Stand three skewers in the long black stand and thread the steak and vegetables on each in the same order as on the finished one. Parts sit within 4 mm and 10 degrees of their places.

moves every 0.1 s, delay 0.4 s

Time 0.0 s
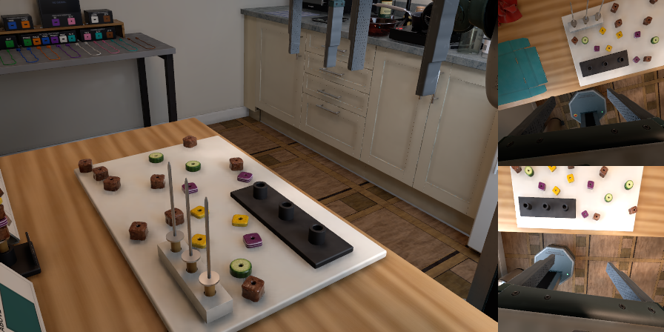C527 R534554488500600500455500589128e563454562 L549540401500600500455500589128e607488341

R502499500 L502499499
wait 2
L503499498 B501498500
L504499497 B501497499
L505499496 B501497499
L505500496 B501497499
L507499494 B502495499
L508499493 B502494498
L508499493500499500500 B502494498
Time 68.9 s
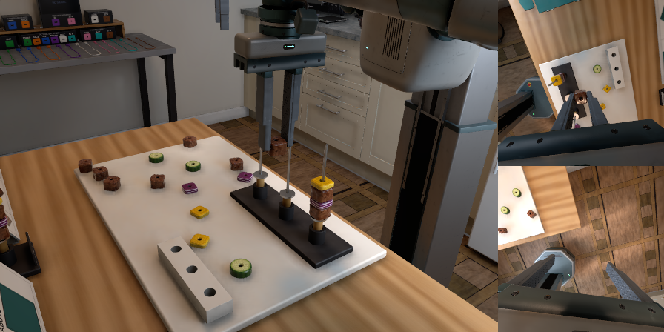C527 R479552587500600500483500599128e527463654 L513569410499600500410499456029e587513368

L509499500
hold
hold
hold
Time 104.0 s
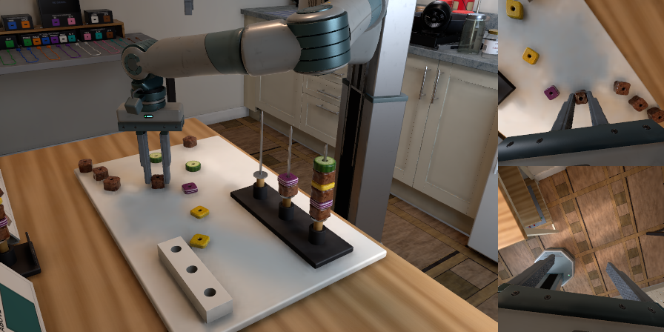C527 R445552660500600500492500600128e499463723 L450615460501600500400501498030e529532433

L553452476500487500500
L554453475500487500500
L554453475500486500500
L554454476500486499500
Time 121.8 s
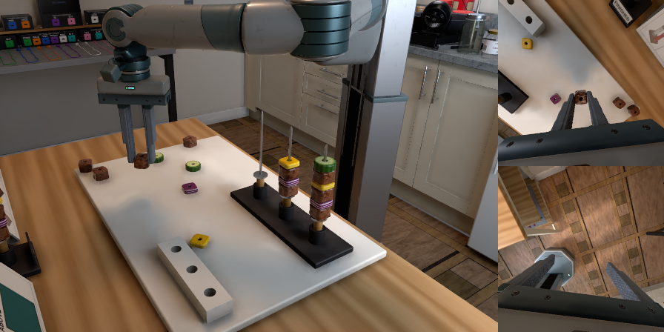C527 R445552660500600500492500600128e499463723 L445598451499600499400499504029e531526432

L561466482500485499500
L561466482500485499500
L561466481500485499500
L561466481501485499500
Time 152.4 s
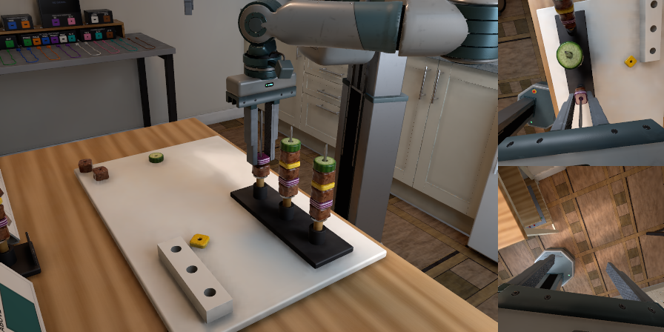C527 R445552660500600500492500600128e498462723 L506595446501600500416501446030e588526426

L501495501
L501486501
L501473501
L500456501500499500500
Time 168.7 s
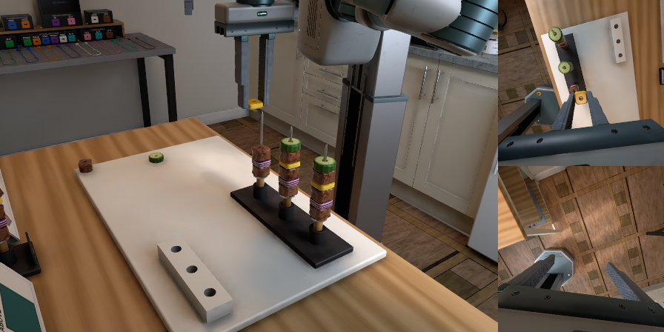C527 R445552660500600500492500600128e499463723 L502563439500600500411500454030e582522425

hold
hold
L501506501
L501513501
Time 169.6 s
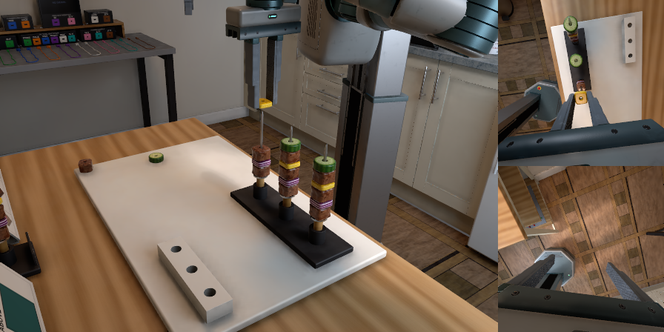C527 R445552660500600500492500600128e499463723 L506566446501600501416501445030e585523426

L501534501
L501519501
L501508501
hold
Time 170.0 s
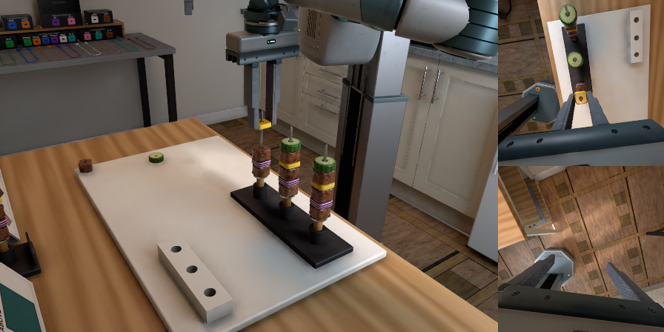C527 R445552660500600500492500600128e499463723 L506578446501600501416501445030e587524426

hold
hold
L501498501499500501519
L501495501
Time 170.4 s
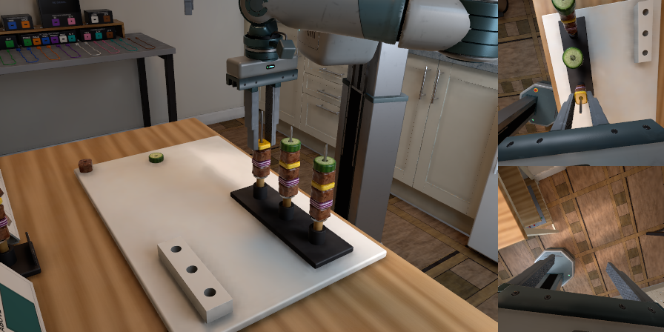C527 R445552660500600500492500600128e499463723 L506587446501600501416501445030e589525426

L501485501
L500473501500500500500
L497455502500502500500
L492443503500503500500
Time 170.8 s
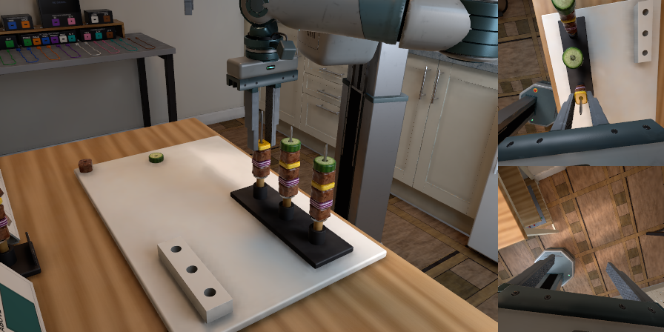C527 R445552660500600500492500600128e499463723 L506587446500600500416500445045e589525426

L480440507500504500500
L466447512500505499500
L451466517500505499500
L441486520500505499500e432489500
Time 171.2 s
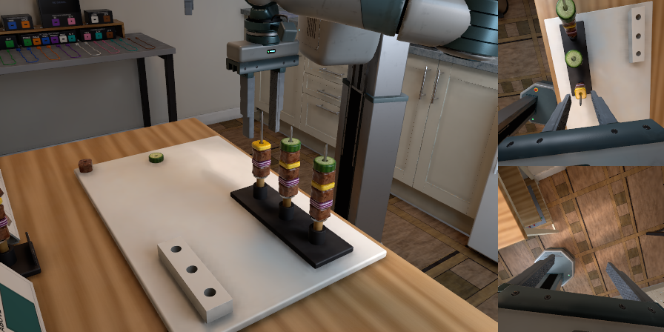C527 R445552660500600500492500600128e498463723 L506577446500600500416500446049e588524426

L436505521500505500500
L436517521500505500500
L437524521500505501500
L438529521500505501500
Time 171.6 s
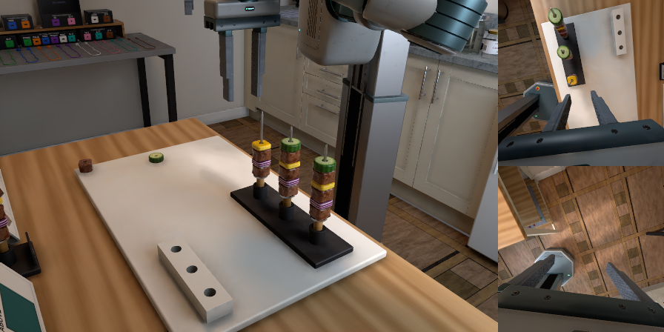C527 R445552660500600500492500600128e498462723 L494562449500600500413500451049e574521425

L438531521500505501500
L438532521499505501500
L439533520499505501500e441509520
L438532520499505501500e442508523
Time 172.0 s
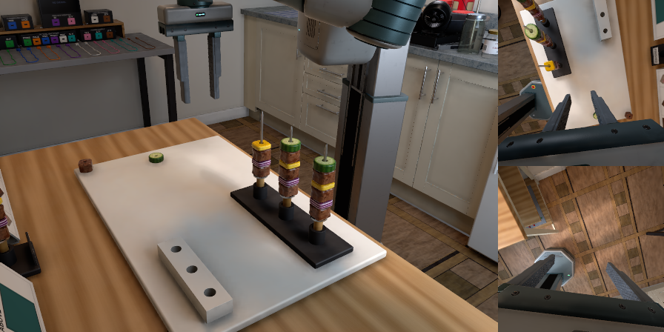C527 R445552660500600500492500600128e499462723 L473567456501600500411501455049e553520426

L439532520500506501500
L439532520500506501500
L438532520500505502500
L438533519500505502500
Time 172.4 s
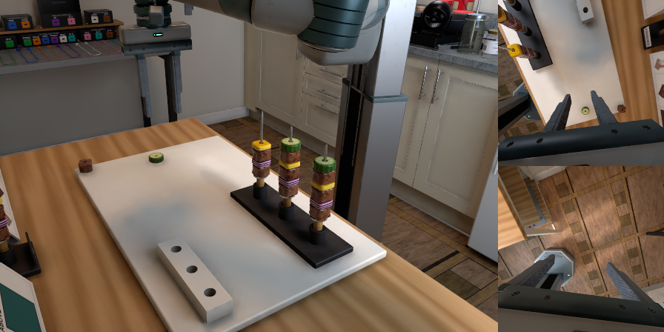C527 R445552660500600500492500600128e499462723 L456576462501600500408501460049e533522432

L438533519500505501500
L439533519499505501500
L440534519499505501500
L444535518499505502500
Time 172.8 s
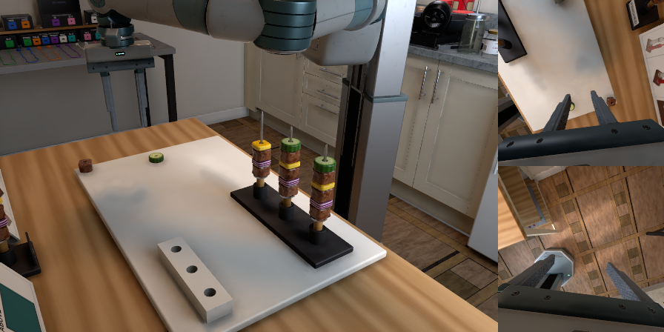C527 R445552660500600500492500600128e499463723 L433588469501600501406502466049e515525440

L458535513
L473532508
L488522503
L496512500
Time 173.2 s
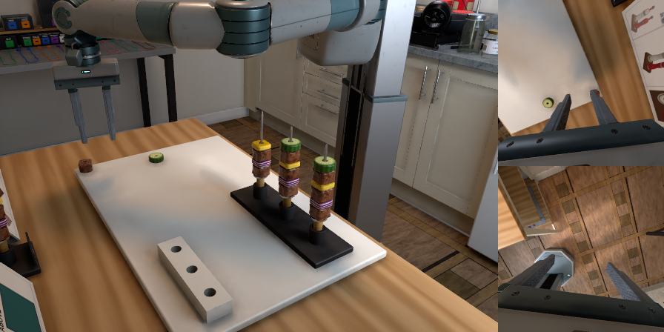C527 R445552660500600500492500600128e499463723 L413599476502600501404502471049e497530454

hold
hold
hold
hold
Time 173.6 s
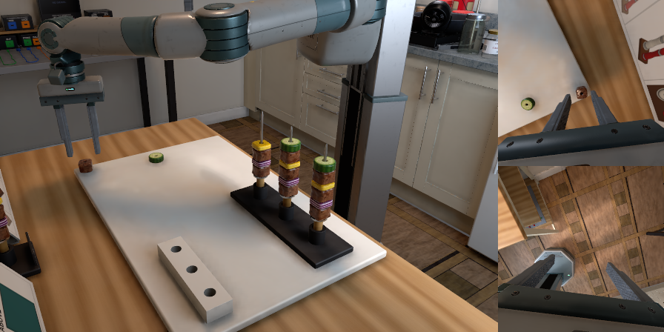C527 R445552660500600500492500600128e499463723 L404608479501600500404501474049e488535465

hold
hold
L502499499
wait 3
L501506500
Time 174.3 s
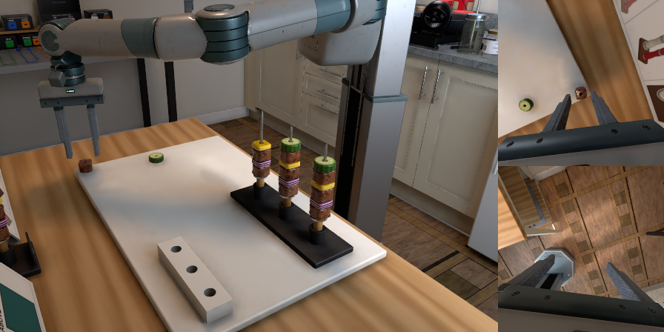C527 R445552660500600500492500600128e499463723 L403609478500600500404500474049e488536465

L501513500
L501519500
L502519500
L502513499
hold
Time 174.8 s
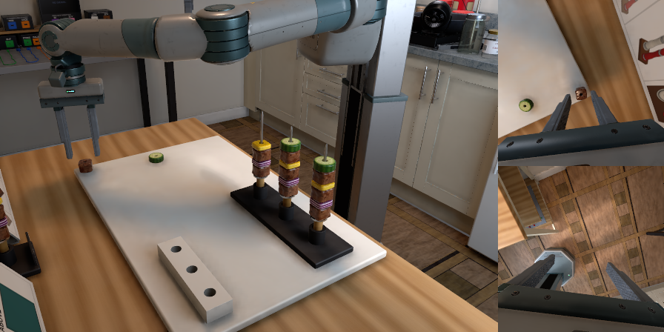C527 R445552660500600500492500600128e499463723 L403609478500600500404500474049e488536465

hold
hold
L501499500
hold
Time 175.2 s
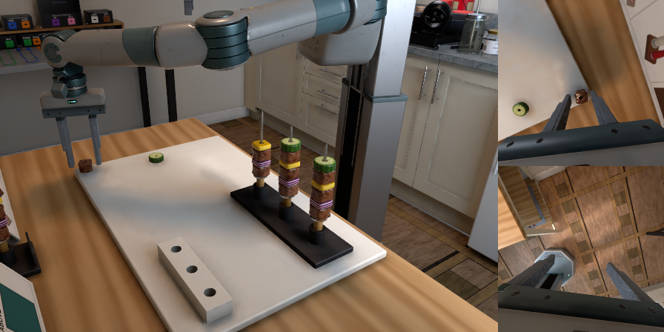C527 R445552660500600500492500600128e499463723 L403615478500600500404500474049e488539466

L501499500500501500478
hold
hold
hold
L504493499
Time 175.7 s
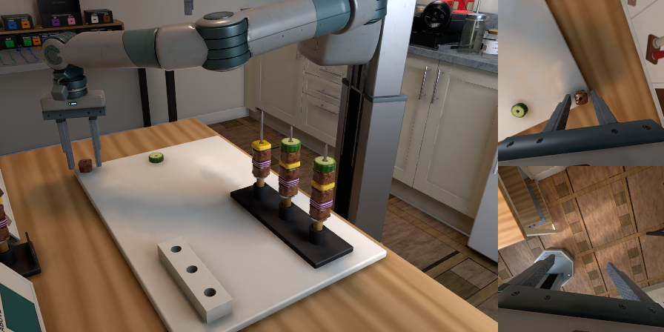C527 R445552660500600500492500600128e499463723 L403616478500600500404500474049e488539466

L508481498500499500500
L520470494500498500500
L537463489500497500500
L553462484500495500500
L562463481501494500500
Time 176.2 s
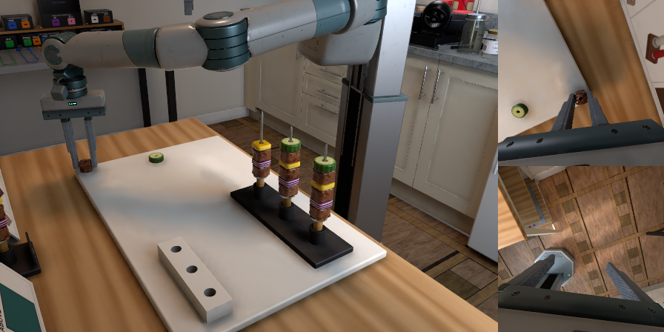C527 R445552660500600500492500600128e499463723 L403615478500600500403500475029e488539466

L566464480501494500500
L567465479501494499500e554482459
L567466480501494499500
L567466480501494499500
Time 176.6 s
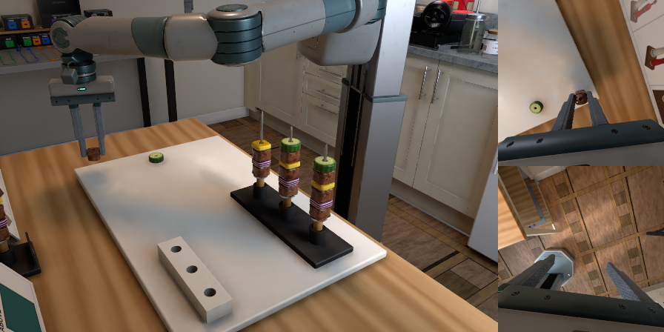C527 R445552660501600500492500600128e499463723 L410607476500600499404500472029e496534456

L567466480500494499500
L567466480500494499500
L567466480500494499500
L567466480501494499500
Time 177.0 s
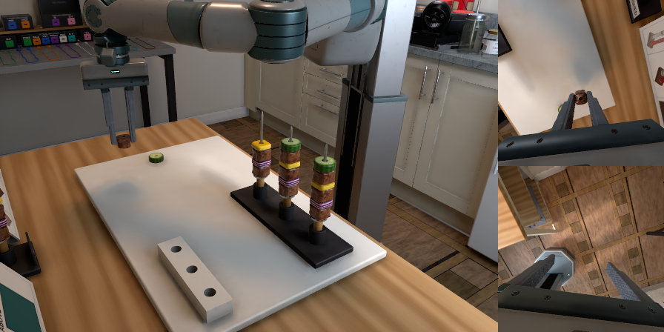C527 R445552660500600500492500600128e499463723 L433594469499600500406499465029e514529441

L567466480501494499500
L567466480501494499500
L567466480500494499500
L568467480500494499500
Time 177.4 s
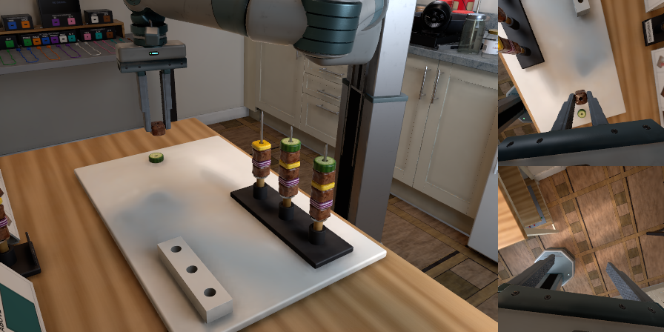C527 R445552660500600500492500600128e499463723 L454584462499600499409499459029e534525431

L568469480500494499500
L569472480500494499500
L563477481500495499500
L554485484500496499500
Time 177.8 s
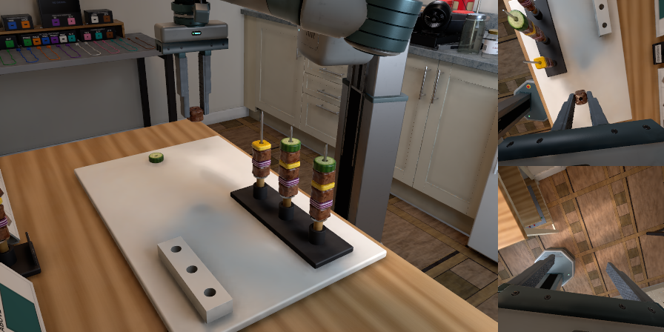C527 R445552660500600500492500600128e499463723 L473574456499600500411499454029e554522426

L539491489
L522496494
hold
hold
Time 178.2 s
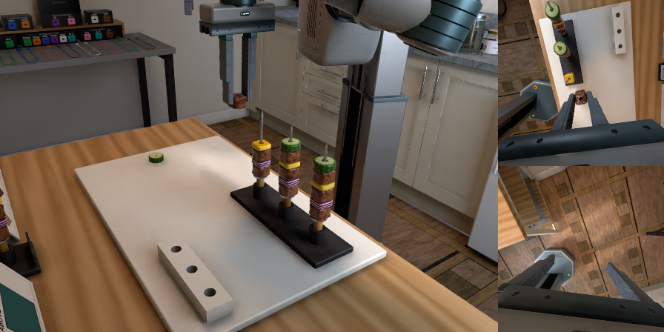C527 R445552660500600500492500600128e499463723 L497564448499600500415499447029e575522425

hold
hold
hold
hold
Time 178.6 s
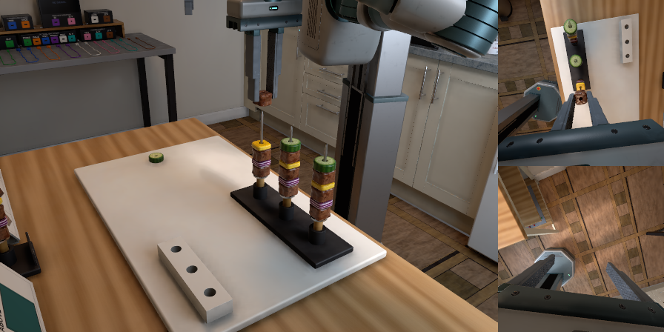C527 R445552660500600500492500600128e499463723 L506562445500600500416500446029e584522426

hold
L501499502
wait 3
L501505501
L500511501
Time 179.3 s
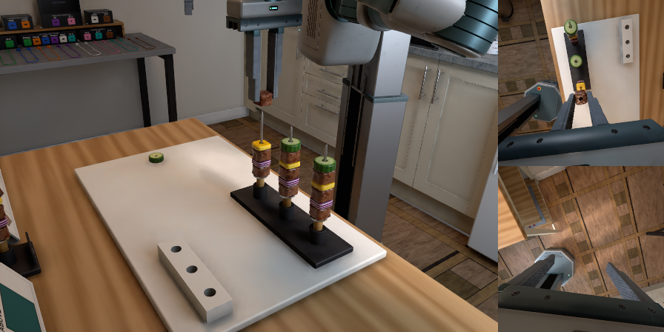C527 R445552660500600500492500600128e499463723 L506562445500600500416500446029e584522426

L501519501
L501525501
L501535500
L501542501
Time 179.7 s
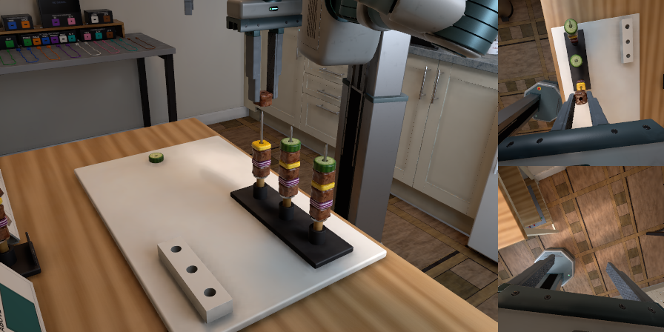C527 R445552660500600500492500600128e499463723 L506563446500600500416500446029e584522426

L501539501
L501529501
L501516500
L501507501
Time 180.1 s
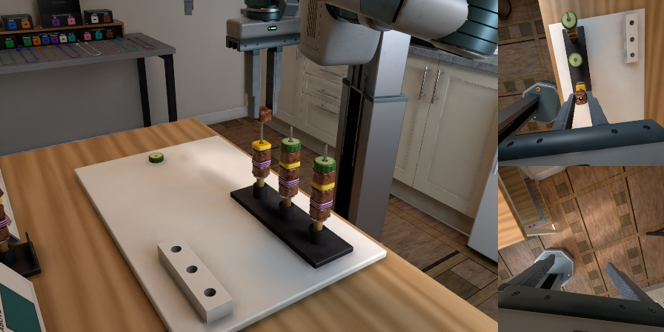C527 R445552660500600500492500600128e499463723 L506570446500600500416500446029e586523426

hold
hold
hold
L501498500500499500526
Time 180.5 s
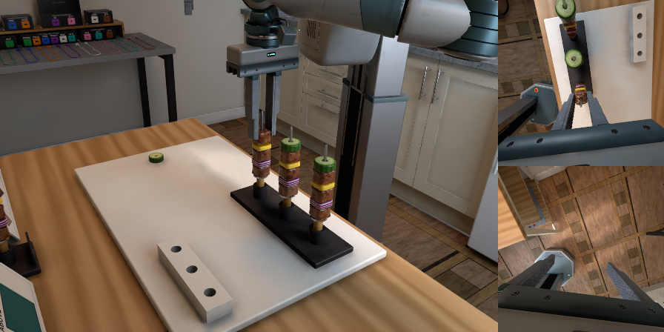C527 R445552660500600500492500600128e499463723 L506581446500600500416500446029e588524426

L501496501
L498489502
L493482506
L478485517500497500500
Re498500499 L462495529500493500500e450497495
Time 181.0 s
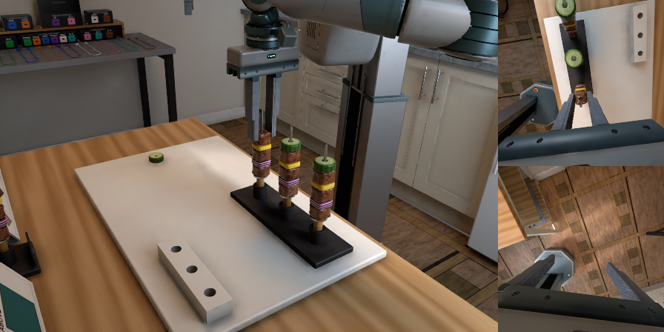C527 R445552660500600500492500600128e499463723 L506582446500600500416500446029e588524426

L451507538500489500500e437497496
L446515540500487500500
L446520541500487500500
L447523541500487500500
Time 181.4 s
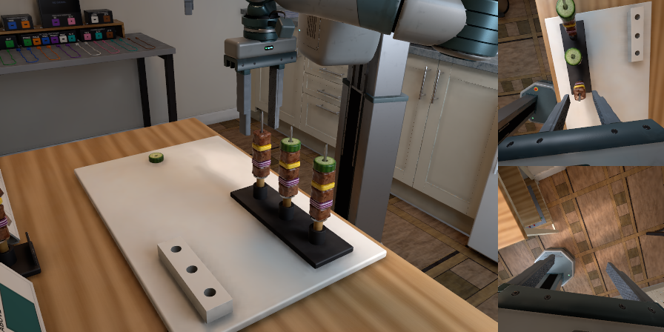C527 R445552660500600500492500600128e499463723 L505578446500600500417500445055e585524426

L447524541500487501500
L447525541500487501500
L447525540500487501500e434507516
L447526540500487501500
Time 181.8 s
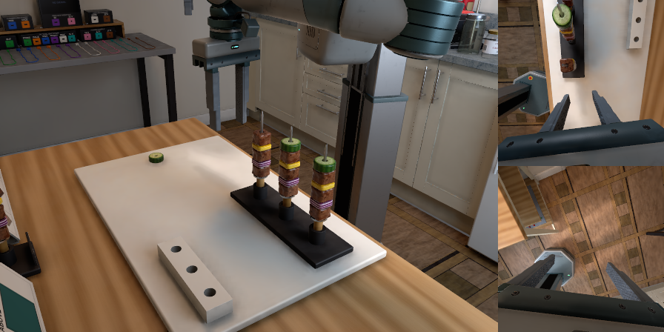C527 R445552660500600500492500600128e498462723 L487582459501600500425501434055e564524425

L447525539500487501500
L448526540500487501500
L449527539500487501500
L452529537500487501500
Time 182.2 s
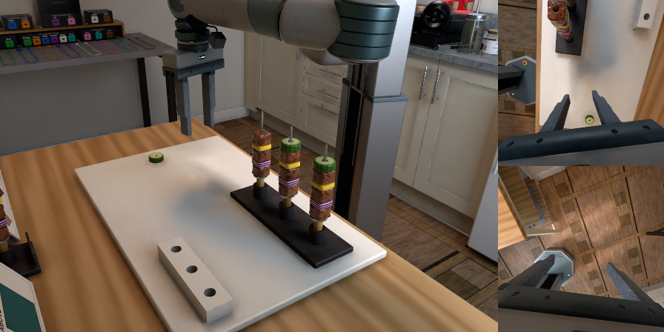C527 R445552660500600500492500600128e499463723 L470590472501600500435501424055e542526429

L464530528500491501500
L477528518
L489520508500498501500
hold
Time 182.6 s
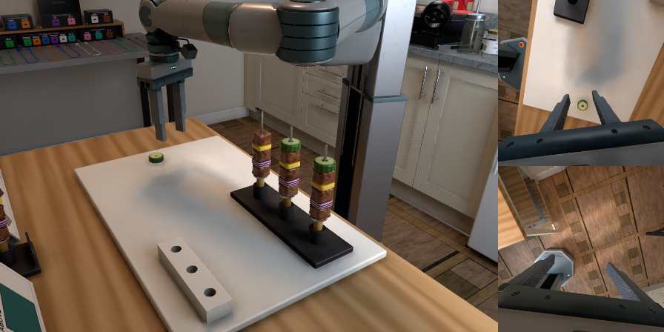C527 R445552660500600500492500600128e499463723 L452599485501600500447501415055e522530437

hold
hold
hold
L501509500
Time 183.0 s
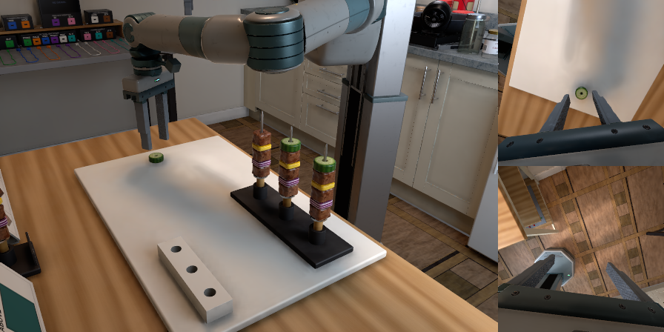C527 R445552660500600500492500600128e499463723 L443608493501600500454501411055e511535443

L501518500
L502525500
L501525500
L501518500
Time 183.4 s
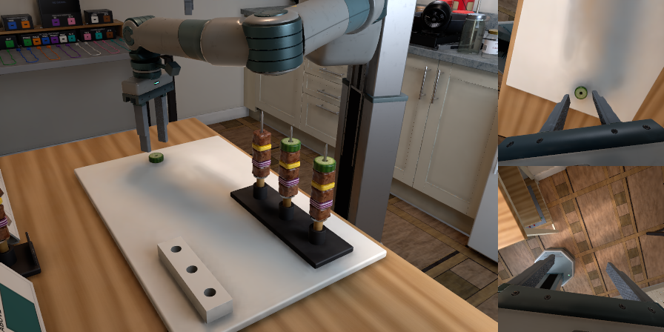C527 R445552660500600500492500600128e499463723 L442609493501600500455500411055e511535443

hold
hold
hold
hold
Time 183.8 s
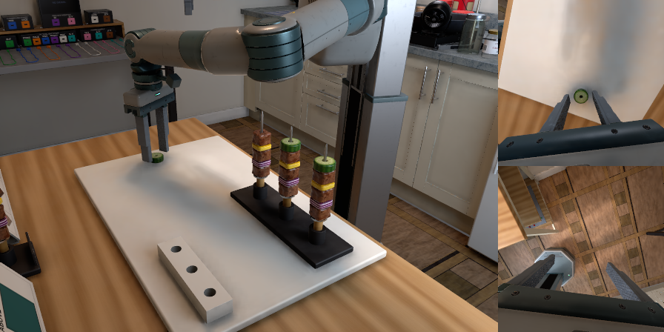C527 R445552660500600500492500600128e499463723 L442617493501600500455501411055e511539444

hold
L501499500500500500479
hold
hold
hold
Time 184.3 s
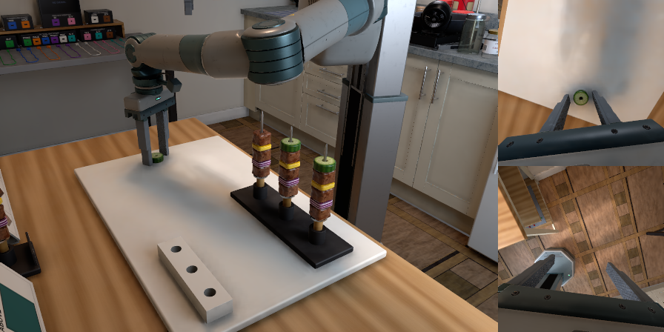C527 R445552660500600500492500600128e499463723 L442618493501600500455500411055e511540444

L502497500
L505487498
L510475493e508486493
L522463484500502501500e522480484
L535457475500504500500e535476477
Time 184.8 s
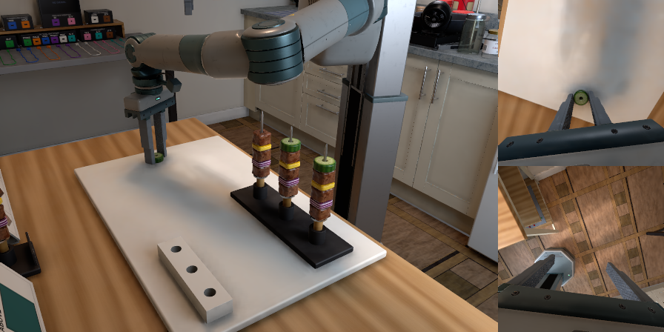C527 R445552660500600500492500600128e499463723 L442618493501600500455500411036e511540444

L545456469500506500500
L550455465500506500500
L552456464500506500500
L552457463500506499500
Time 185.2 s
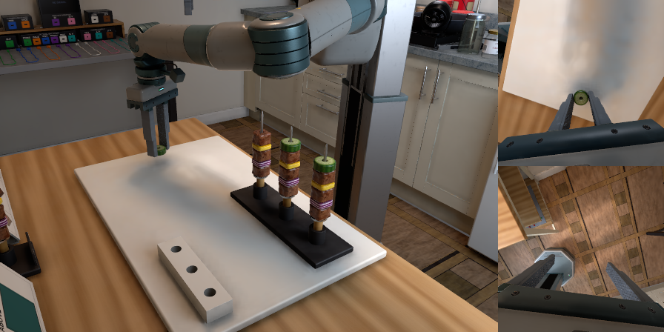C527 R445552660500600500492500600128e499463723 L446610490500600500454500411036e514536442

L552458463500506499500
L552458463500507499500
L552458463500507499500
L552457463500506499500
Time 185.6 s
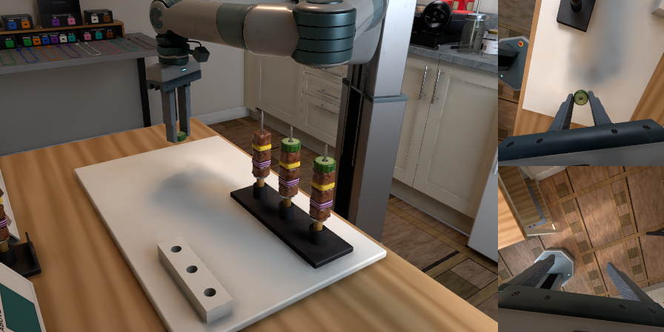C527 R445552660500600500492500600128e499463723 L462596479499600500448500415036e531529433

L553458464500506499500
L553458464500506499500
L553460463500506499500
L552462463500506499500
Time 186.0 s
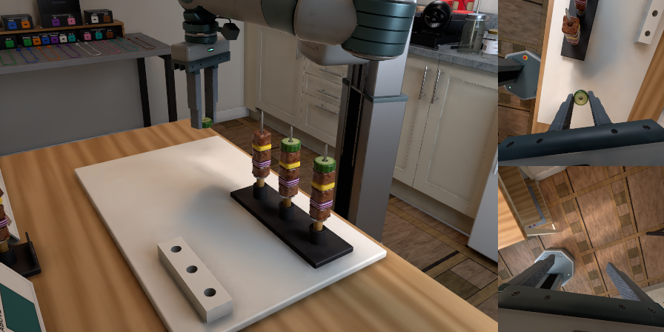C527 R445552660500600500492500600128e499463723 L478583466499600500442500419036e550524427

L546473468500505499500
L537484475
L524494484500502499500
hold
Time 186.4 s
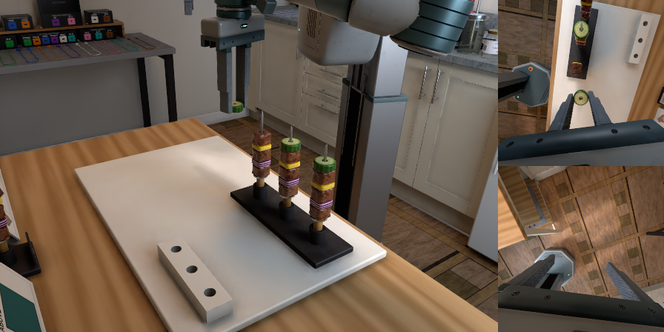C527 R445552660500600500492500600128e499463723 L495569454500600500436500423036e570522425

hold
hold
hold
hold
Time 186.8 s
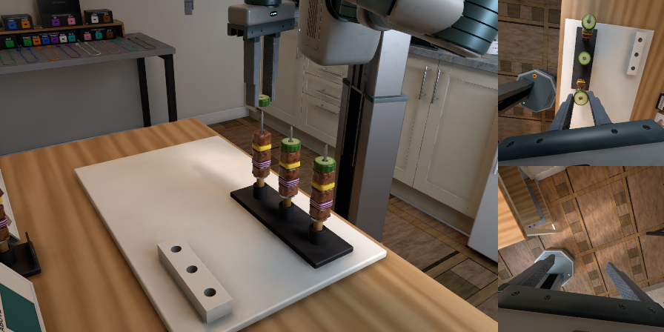C527 R445552660500600500492500600128e498463723 L506564446500600500433500425036e584522426

L501503501
L501509501
L500514501
L501518501
L501523501
